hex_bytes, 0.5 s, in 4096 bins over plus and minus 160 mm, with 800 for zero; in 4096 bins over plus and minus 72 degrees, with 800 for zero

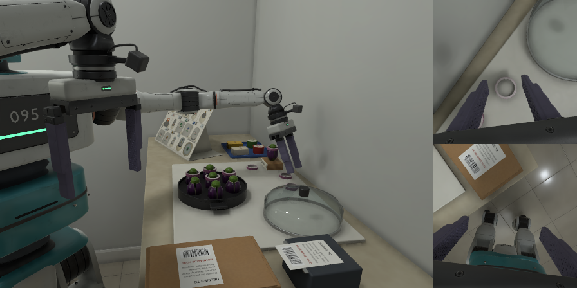R -191 197 467, 0 100 0, -52 0 -85, 128. L 284 360 960, 33 91 -25, -60 0 -80, 59. Base. Camera 455, 1 28 96, 100 -2 0

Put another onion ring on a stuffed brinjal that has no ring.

8008008008008008000007DE7E98738058077F1892800800800
